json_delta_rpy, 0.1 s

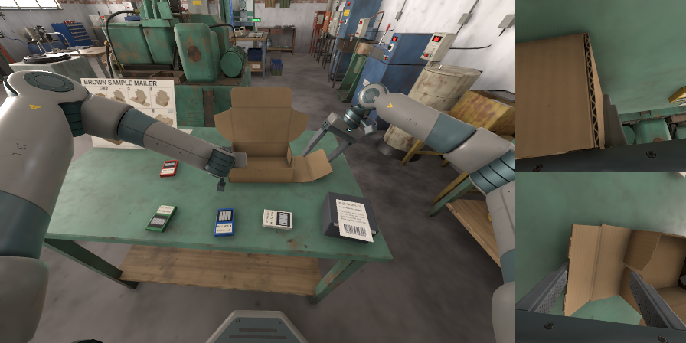R 663 -219 63, -1 46 -89, -2 89 46, 93. L 704 112 27, 81 1 -59, -1 100 0, 9. Base. Head 1 43. Camera 137 0 483, 73 1 -69, 2 -100 0

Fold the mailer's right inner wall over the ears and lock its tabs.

{"right": {"position": {"x": 0.1, "y": 8.4, "z": -5.0}, "rotation": {"roll": -0.5, "pitch": 0.0, "yaw": -0.1}, "grip": 0.62}, "left": {"position": {"x": 0.0, "y": 0.3, "z": -1.3}, "grip": 0.00}}
